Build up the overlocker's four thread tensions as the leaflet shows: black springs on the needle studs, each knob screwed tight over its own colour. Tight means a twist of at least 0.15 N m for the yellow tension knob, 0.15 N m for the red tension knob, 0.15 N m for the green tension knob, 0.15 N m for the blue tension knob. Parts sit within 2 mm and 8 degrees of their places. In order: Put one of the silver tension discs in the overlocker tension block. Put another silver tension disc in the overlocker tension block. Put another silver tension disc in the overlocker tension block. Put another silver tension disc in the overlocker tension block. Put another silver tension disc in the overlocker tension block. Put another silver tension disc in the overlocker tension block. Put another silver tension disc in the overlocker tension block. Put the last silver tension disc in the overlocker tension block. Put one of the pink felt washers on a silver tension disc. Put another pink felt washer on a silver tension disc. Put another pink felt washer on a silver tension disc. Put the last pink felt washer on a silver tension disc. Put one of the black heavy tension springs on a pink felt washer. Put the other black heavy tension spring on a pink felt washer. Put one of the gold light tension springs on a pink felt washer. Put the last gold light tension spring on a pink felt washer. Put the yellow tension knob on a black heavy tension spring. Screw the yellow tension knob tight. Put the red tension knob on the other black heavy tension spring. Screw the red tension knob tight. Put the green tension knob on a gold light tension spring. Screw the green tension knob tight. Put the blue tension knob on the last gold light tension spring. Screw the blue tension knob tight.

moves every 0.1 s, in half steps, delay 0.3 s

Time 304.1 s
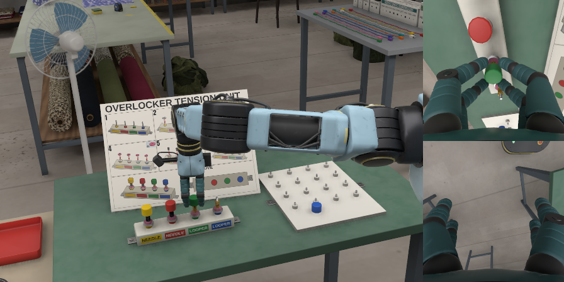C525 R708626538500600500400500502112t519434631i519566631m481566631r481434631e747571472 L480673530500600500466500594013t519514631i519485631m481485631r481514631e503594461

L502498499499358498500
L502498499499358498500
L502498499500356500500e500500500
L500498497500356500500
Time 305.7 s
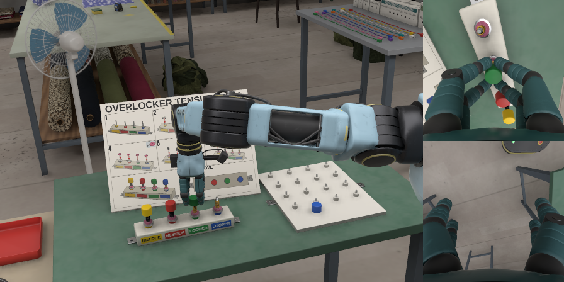C525 R708626537500600500400500502112t519434631i519566631m481566631r481434631e747571472 L480673530500600500499500400000t519507631i519492631m481491631r481507631e503593462

L500500497500542500500t500494497i500507496m500506497r500492496
L500500497500584500500t500494498i500507497
L502498499500618500500i500508497m500506497r500492497
L502498499500634500500t500494498i500509496m500507497r500491496
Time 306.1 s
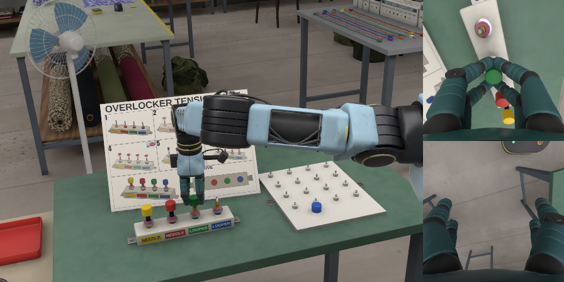C525 R708626538500600500400500502112t519434631i519566631m481566631r481434631e747571472 L480673530500600500491500400000t519505631i519493631m481493631r481506631e503593462

L502498499501640502500t500493497i500511495m500509496r500489495e499506498
L503500498501642502500i500512495m500510496r500488495
L503498498500644500500t500492496i500513494m500511495r500487494
L503498498500644500500t500491495i500514493m500512494r500486493
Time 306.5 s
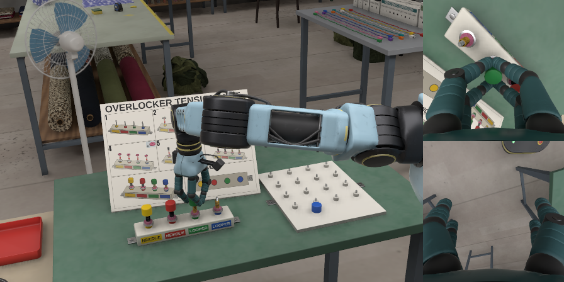C525 R708626537500600500400500502112t519434631i519566631m481566631r481434631e747571472 L480673530500600500425500434000t519504631i519493631m481493631r481505631e503593462

L502498499500644500500
L503498498500642500500e499508498
L503498498501642502500
L503498498501642502500
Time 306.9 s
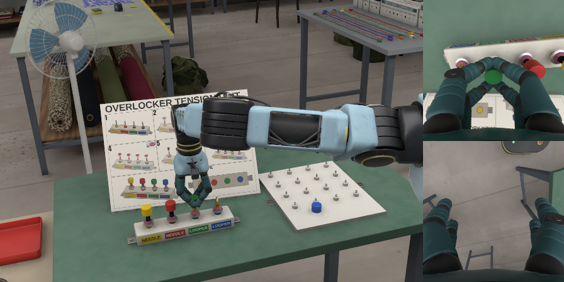C525 R708626538500600500400500502112t519434631i519566631m481566631r481434631e747571472 L480673530500600500401500516000t519504631i519493631m481494630r481505631e503594461

L500498497501644502500
L500498497500644500500
L502498499500644500500
L502498499500642500500
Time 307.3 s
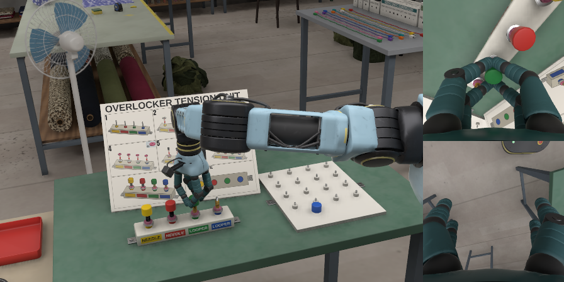C525 R708626538500600500400500502112t519434631i519566631m481566631r481434631e747571472 L480673530500600500449500586000t519504631i519493631m481494630r481505631e503595461

L502498499501642502500e499508496
L502498496503642500500t500492496
L502500496502644499500
L500500497500644500500
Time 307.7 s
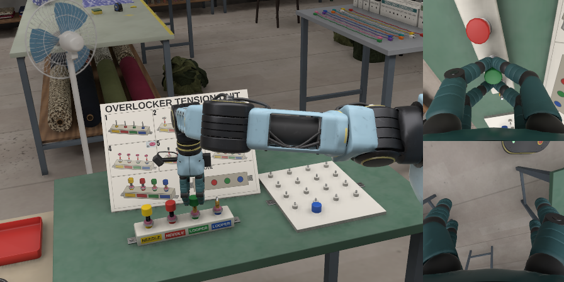C525 R708626538500600500400500502112t519434631i519566631m481566631r481434631e747571472 L480673530500600500523500597000t519504631i519493631m481494630r481505631e503595461

L502498499500644500500
L502498499501642502500
L502498499500642500500
L502500499500642500500
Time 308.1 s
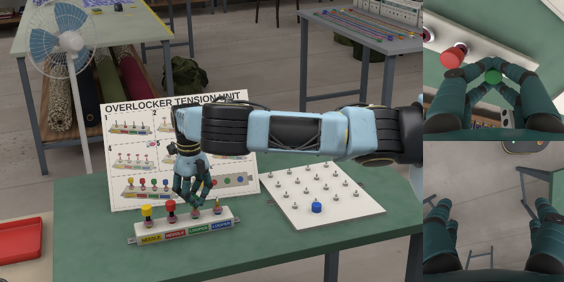C525 R708626538500600500400500502112t519434631i519566631m481566631r481434631e747571472 L480673530500600500590500544000t519504631i519493631m481494630r481505631e503596461

L502500499500644500500e499508498
L502498499500638500500
L502498499500614500500
L502498499500582500500
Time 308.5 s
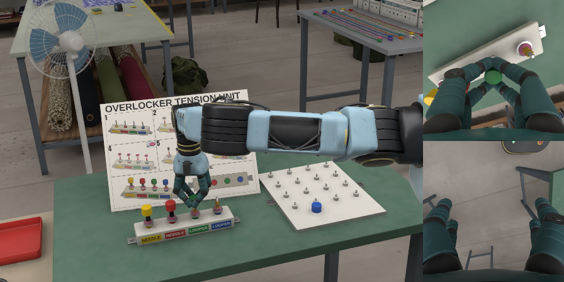C525 R708626537500600500400500502112t519434631i519566631m481566631r481434631e747571472 L480673530500600500592500460000t519504631i519493631m481494630r481505631e503596461

L502498499502546499500
hold
L502498499500506500500t500494498i500510496m500508497r500490496
hold
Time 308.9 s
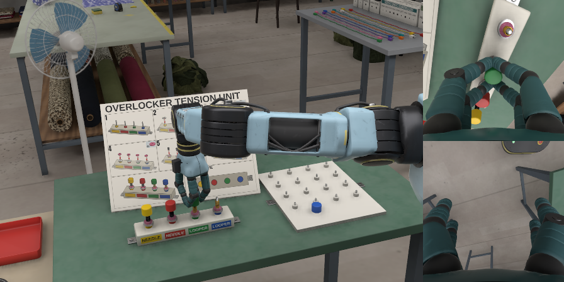C525 R708626537500600500400500502112t519434631i519566631m481566631r481434631e747571472 L480673530500600500548500412000t519504631i519493631m481494630r481505631e503597460

Lr500490495
L503500498500492500500
L503500498500458500500t500498498i500506497m500504498r500494497
L502500499500416500500t500505499i500499498m500497499r500503498
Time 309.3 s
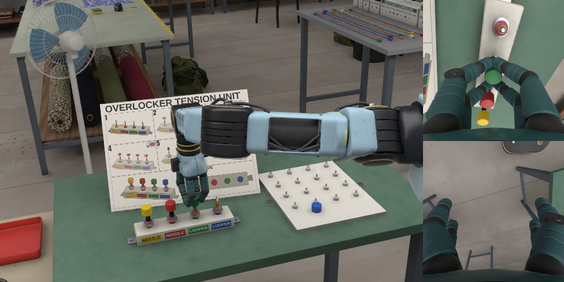C525 R708626538500600500400500502112t519434631i519566631m481566631r481434631e747571472 L480673530500600500544500410000t519504631i519493631m481494631r481506632e503597461

L502498499500382500500t500510500i500494500m500493500r500509500
L502498499500366500500i500493500m500493500r500509500
L502496496500360500500r500508501e500498497
L502498496500358500500
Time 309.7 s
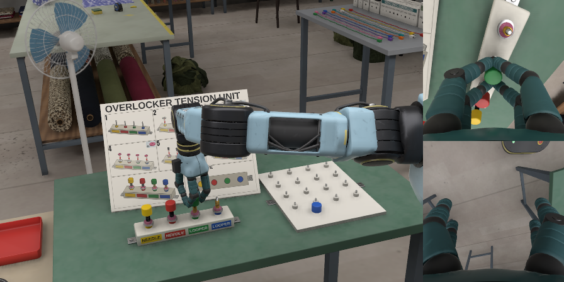C525 R708626538500600500400500502112t519434631i519566631m481566631r481434631e747571472 L480674530500600500569500428000t519507631i519492631m481492631r481507631e503596461

L500498497501356502500r500501500
L500500497500356500500
L502498499500356500500
L502498499500358500500e500502497
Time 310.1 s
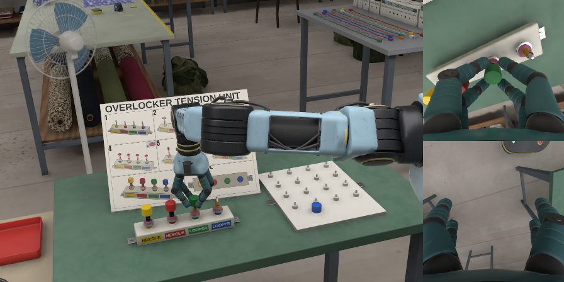C525 R708626537500600500400500502112t519434631i519566631m481566631r481434631e747571472 L480674530500600500599500516012t519514631i519486631m481486631r481515631e503596461

L502498499500358500500
L502498499500358500500
L500498497500356500500
L500498497500356500500
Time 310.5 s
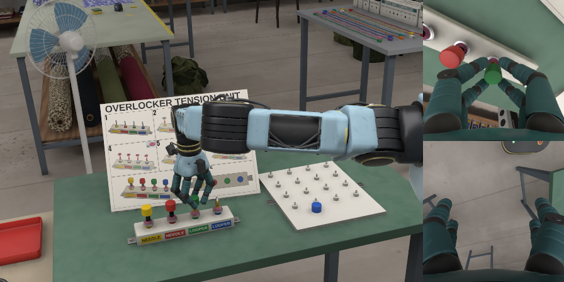C525 R708626538500600500400500502112t519434631i519566631m481566631r481434631e747571472 L480673531500600500551499586012t519514631i519486631m481486631r481515631e503596461

L502498499500358500500
L502498499500358500500e500500503
L500498497499358498500
L500498497499358498500
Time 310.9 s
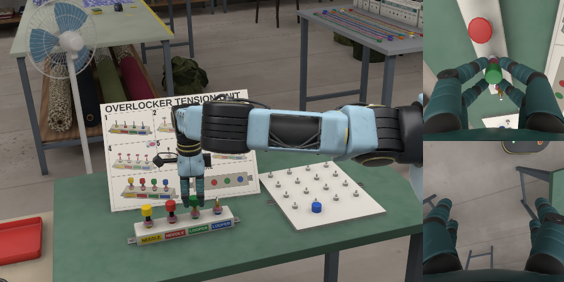C525 R708626538500600500400500502112t519434631i519566631m481566631r481434631e747571472 L480673530500600501476499597012t519514631i519486631m481485631r481515631e503594461

L500498497499358498500
L502498499500356500500
L502498499500356500500e500500500
L503500498500356500500
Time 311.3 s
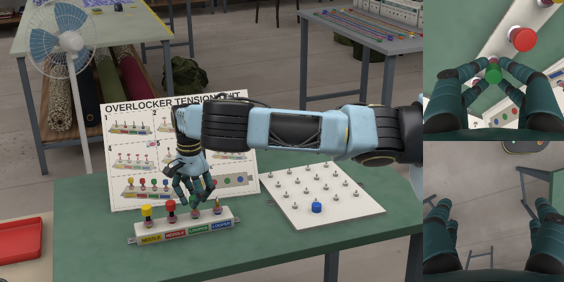C525 R708626537500600500400500502112t519434631i519566631m481566631r481434631e747571472 L480673530500600500406500534012t519514631i519486631m481485631r481515631e503594461

L502500496499358498500
L500498497499358498500
L500498497500358500500
L502498499500362500500t500495500i500505500m500505500r500495500e500500500
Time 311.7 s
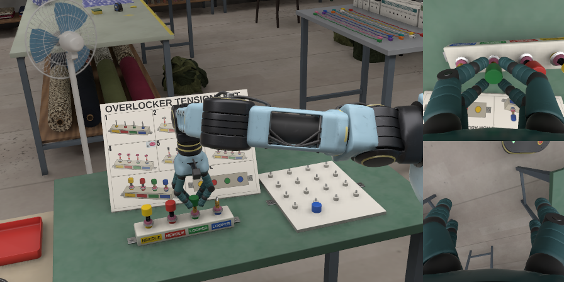C525 R708626538500600500400500502112t519434631i519566631m481566631r481434631e747571472 L480674530500600500409500459012t519514631i519486631m481485631r481515631e503594461

L502498499500386500500
L502498499500418500500t500495500i500505500r500495500
L502498499500454500500t500494500i500505500m500505500r500495500
Lt500495500i500505500m500505500r500495500
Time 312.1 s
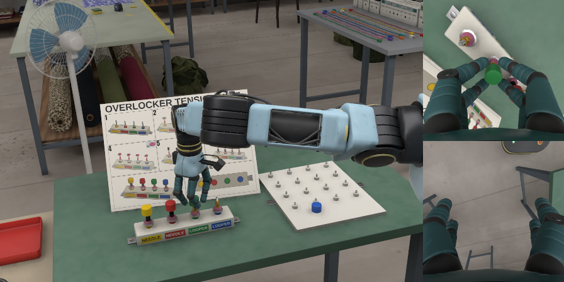C525 R708626538500600500400500502112t519434631i519566631m481566631r481434631e747571472 L480673530500600500479500402006t519511631i519489631m481488631r481512631e503593462

Lt500496500i500505500r500495500
Lt500498499i500503499m500502499r500497499
Lt500495498i500506498m500506498r500494498
L500500497500506500500t500493497i500509496m500508496r500492496
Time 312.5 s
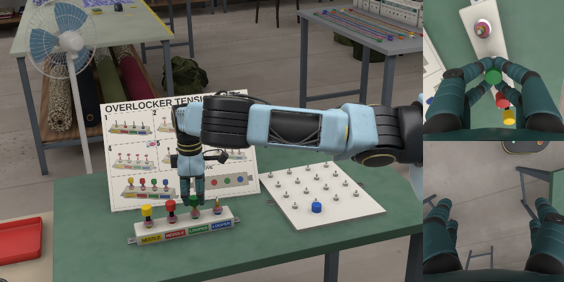C525 R708626538500600500400500502112t519434631i519566631m481566631r481434631e747571472 L480673530500600500499500400000t519506632i519492631m481492631r481508631e503593462

L500500497500542500500t500494498i500507497m500507497r500493497
L502498499500584500500
L502498499500618500500i500509496m500507497r500493497
L502498499501634502500t500494497i500510495m500508496r500491496
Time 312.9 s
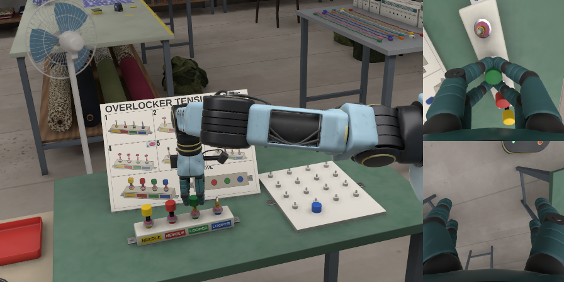C525 R708626538500600500400500502112t519434631i519566631m481566631r481434631e747571472 L480674530500600500485500401000t519505631i519493632m481494631r481506631e503593462

L502498499501640502500t500493497i500511495m500510496r500490496
L503498498500642500500t500492496i500513494m500511495r500489494e499508496
L503498498500644500500t499491496i500514494m500512495r500487494
L502498499500644500500i500514493m500512494
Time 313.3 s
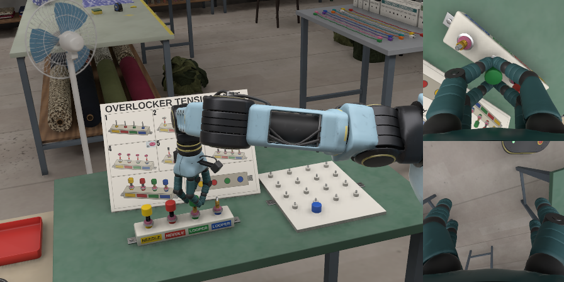C525 R708626538500600500400500502112t519434631i519566631m481566631r481434631e747571472 L480674530500600500425500434000t519505631i519493631m481494630r481506631e503593462

L500498497500644500500
L502498499500642500500
L502498499501642502500
L502498499501644502500
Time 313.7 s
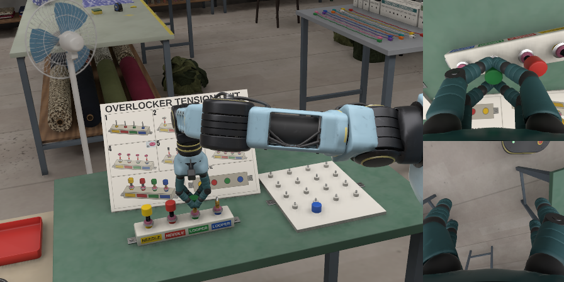C525 R708626537500600500400500502112t519434631i519566631m481566631r481434631e747571472 L480674530500600500404500527000t519504631i519493631m481495630r481506631e503594461

L502498496501644502500e499506496
L502498499500644500500
L502498499500642500500
L502498499500642500500
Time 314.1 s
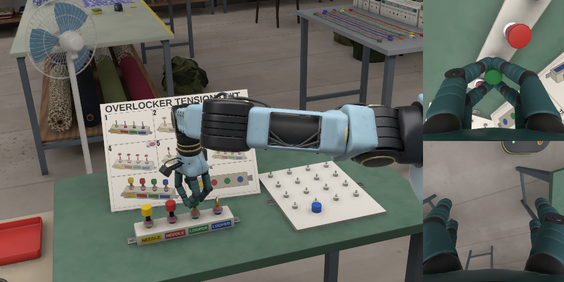C525 R708626537500600500400500502112t519434631i519566631m481566631r481434631e747571472 L480674530500600500449500586000t519504631i519493631m481495630r481506631e503595461

L503498498501642502500
L503500498500644500500
L500500497500644500500
L502498499502644499500e499506498
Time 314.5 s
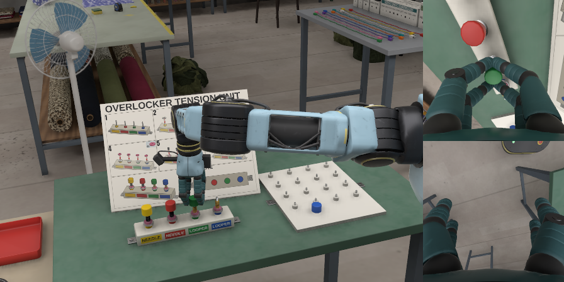C525 R708626537500600500400500502112t519434631i519566631m481566631r481434631e747571472 L480674530500600500533500594000t519504631i519493631m481495630r481506631e503595461

L502498499502642499500
L502498499502642499500
L500500497501642502500
L502500499501644502500
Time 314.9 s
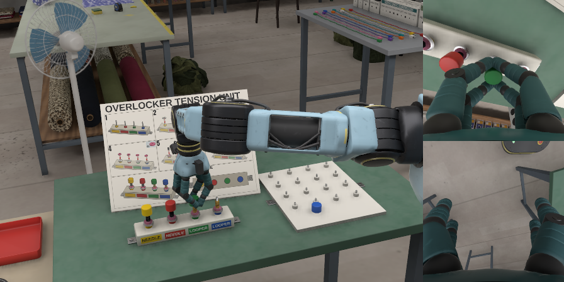C525 R708626537500600500400500502112t519434631i519566631m481566631r481434631e747571472 L480674530500600500597500524000t518504631i519493631m481495630r481506631e503596461

L502498499500644500500
L502498499500638500500e499508498
L502498499500614500500
L502500499500582500500
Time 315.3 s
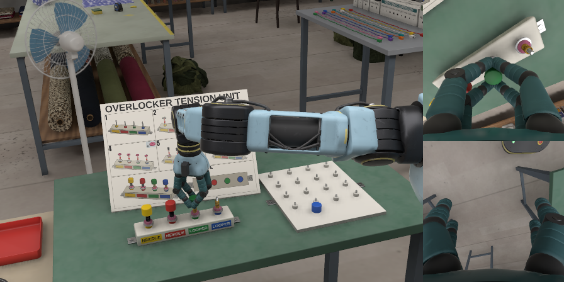C525 R708626537500600500400500502112t519434631i519566631m481566631r481434631e747571472 L480674530500600500586500450000t518504631i519493631m481495630r481506631e503596461

L502500499500546500500
L502498499500520500500
Lt500494497i500511495m500508496r500490495
Lt500493497i500512495m500509496r500489495
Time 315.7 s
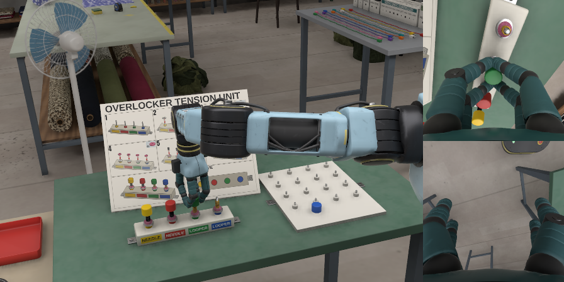C525 R708626537500600500400500502112t519434631i519566631m481566631r481434631e747571472 L480674530500600500546500411000t518504631i519493631m481495630r481506631e503597461

hold
L503498498500492500500
L503498498500458500500t500497497i500507496m500505497r500494496
L502498499500416500500t500504499i500499498m500497499r500502499
L502498499500382500500t500509500i500493499m500492500r500508500
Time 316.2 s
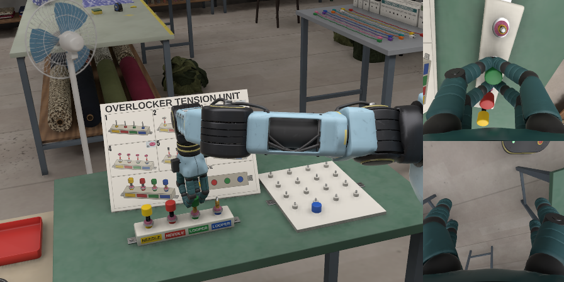C525 R708626538500600500400500502112t519434631i519566631m481566631r481434631e747571472 L480674530500600500544500410000t519504631i519493632m481495631r481506631e503597461

L502498496500366500500t500509500i500492500m500492500
L502498496500360500500m500494501r500507501
L500498497500358500500e500502497
L502498499500356500500
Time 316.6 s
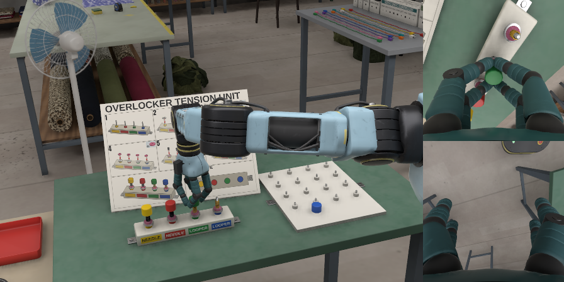C525 R708626538500600500400500502112t519434631i519566631m481566631r481434631e747571472 L480674531500600500583500444004t519510631i519490630m481490630r481510630e503596461

L502498499500356500500
L500500497500358500500
L500500497500358500500
L502498499500358500500
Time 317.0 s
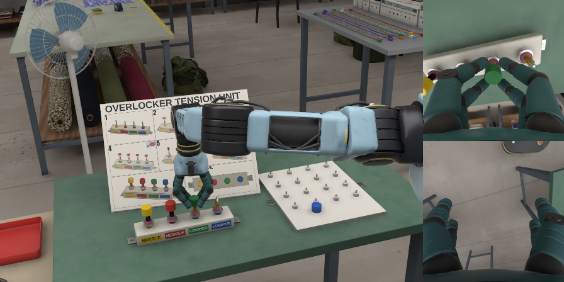C525 R708626537500600500400500502112t519434631i519566631m481566631r481434631e747571472 L480674530501600500593499538013t519515631i519485631m481486631r481515631e503596461

L502498499500356500500e500500500
L502498499500356500500
L500498497500358500500
L502498496500358500500
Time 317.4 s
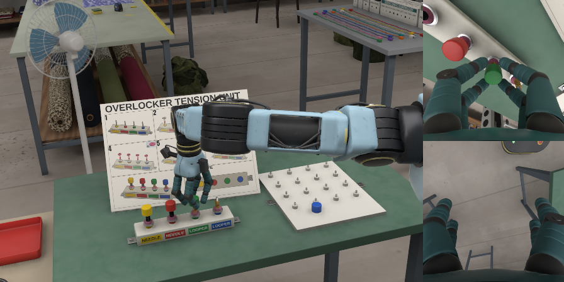C525 R708626538500600500400500502112t519434631i519566631m481566631r481434631e747571472 L480674530501600500541499591014t519515631i519485631m481486631r481515631e503595461

L502498499500358500500
L502498499499356498500e500502503
L500498497499356498500
L500500497499358498500
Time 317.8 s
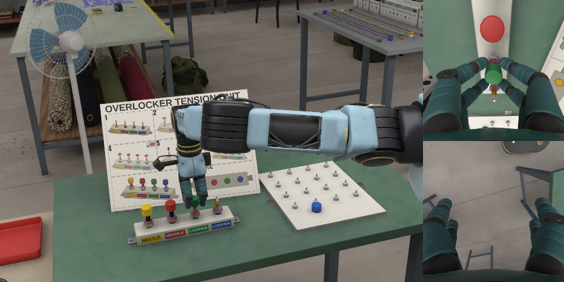C525 R708626537500600500400500502112t519434631i519566631m481566631r481434631e747571472 L480674530500600501446499584014t519515631i519485631m481486631r481515631e503594461

L500498497500358500500
L502498499500358500500
L502498499500358500500e500500500
L502500499499358498500
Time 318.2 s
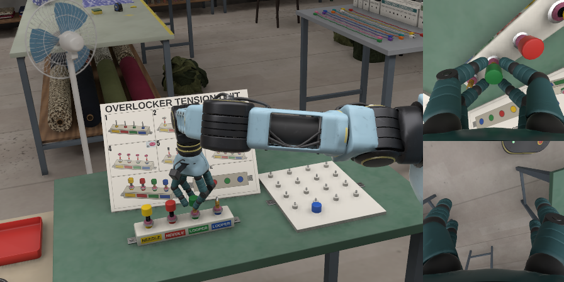C525 R708626538500600500400500502112t519434631i519566631m481566631r481434631e747571472 L480674530500600500401500513014t519515631i519485631m481486631r481515631e503594461

L502498499499356498500
L500498497500356500500
L500498497500362500500t500496500i500505500m500505500r500495500
L502498499500388500500
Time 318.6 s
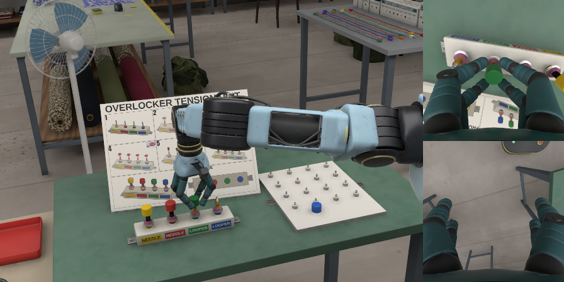C525 R708626538500600500400500502112t519434631i519566631m481566631r481434631e747571472 L480674530500600500420500441014t519515631i519485631m481486631r481515631e503594462

L502498499500418500500m500505500r500494500
L502498499500454500500t500496500i500505500m500505500r500494500
Lt500496500i500505500m500505500r500494500
Lt500496500i500505500m500505500
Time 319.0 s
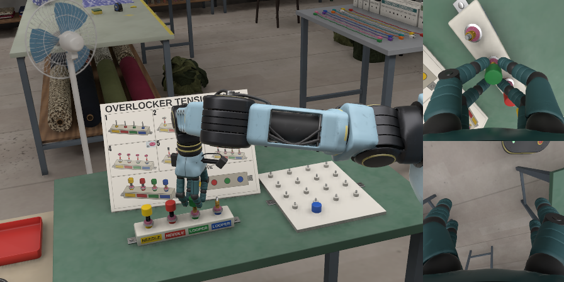C525 R708626537500600500400500502112t519434631i519566631m481566631r481434631e747571472 L480674530500600500485500401007t519512631i519489631m481489631r481511631e503593462

Lt500496501i500504500
Lt500499500i500501500m500502499r500497499
L502500496500506500500t500496498i500507497m500508496r500491496
L502500496500542500500t500493497i500511495m500512495r500487495e499506496
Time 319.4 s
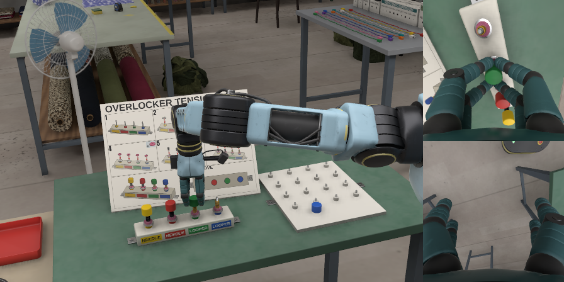C525 R708626538500600500400500502112t519434631i519566631m481566631r481434631e747571472 L480674530500600500499500400000t519508631i519493631m481493632r481507632e503593462

L502500499500584500500t500496499i500508497m500509497r500491497
L502498499500618500500t500496498m500509496r500491496
L503498498500634500500t500495498i500509496m500509496r500491496
L503498498500640500500t500494497i500511495m500510495r500489494
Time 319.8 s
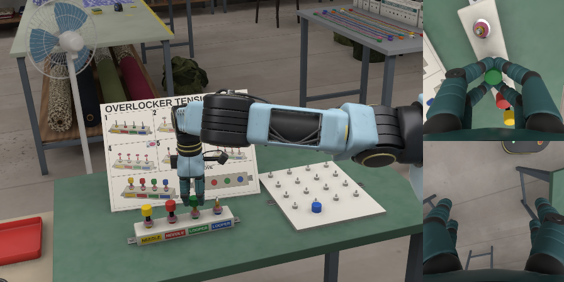C525 R708626538500600500400500502112t519434631i519566631m481566631r481434631e747571472 L480674530500600500485500401000t519506631i519494631m481496631r481504631e503593462

L503498498502642499500i500512494m500511495r500488494
L503498498502644499500t500493497i500513494m500512494r500486493e499506496
L500498497501644502500t500492496i500514493m500513493
L500500497501644502500
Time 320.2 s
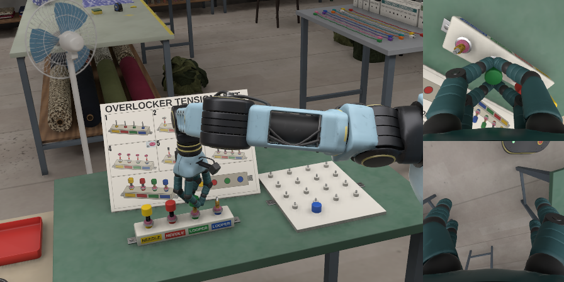C525 R708626538500600500400500502112t519434631i519566631m481566631r481434631e747571472 L480674530500600500418500443000t519506631i519494631m481496631r481505632e503594462

L502498499501642502500
L502498499500642500500
L500498497500642500500r500485492
L500500497501644502500r500484492e499508496
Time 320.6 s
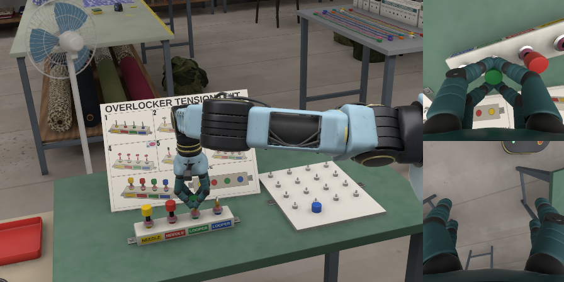C525 R708626537500600500400500502112t519434631i519566631m481566631r481434631e747571472 L480674530500600500404500527000t519506630i519494631m481497631r481505632e503594461

L502500499501644502500
L502500499501644502500
L502498499500642500500
L502498499500642500500
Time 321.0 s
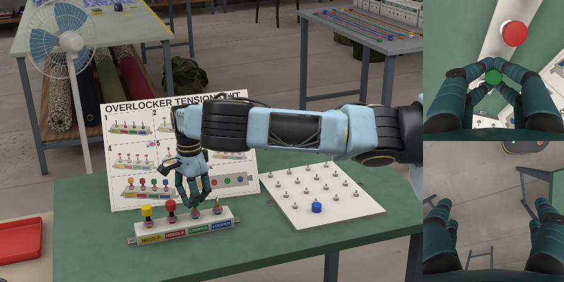C525 R708626538500600500400500502112t519434631i519566631m481566631r481434631e747571472 L480674530500600500469500595000t519506630i519494631m481496631r481506632e503595461

L502498499500642500500
L502500499503642500500
L502500499503642500500
L502498499502644499500e499508496
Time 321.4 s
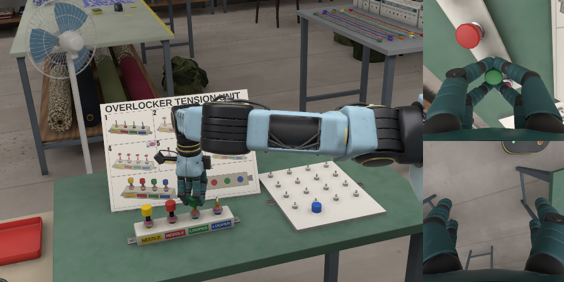C525 R708626538500600500400500502112t519434631i519566631m481566631r481434631e747571472 L480674530500600500553500585000t519506630i519494631m481496631r481506632e503596461

L502498499500644500500
L502500499500644500500
L502500496501642502500
L503498498501642502500
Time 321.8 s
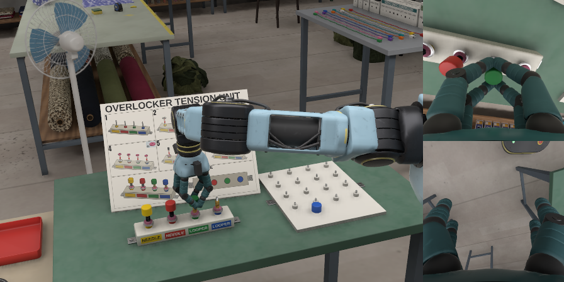C525 R708626538500600500400500502112t519434631i519566631m481566631r481434631e747571472 L480674530501600500599499514000t519506630i519494631m481496631r481506632e503596461

L502498499500638500500
L502498499500614500500
L502500499500582500500
L503500498500546500500
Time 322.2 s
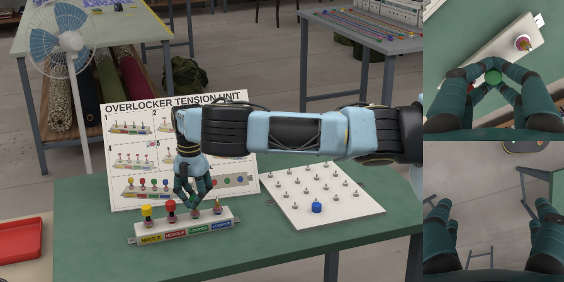C525 R708626538500600500400500502112t519434631i519566631m481566631r481434631e747571472 L480674530500600500574500433000t519506630i519494631m481496631r481506632e503596461

hold
L502498499500506500500t500493497i500513494m500513494r500484492
Li500514493m500514493r500483492
Lt500492497
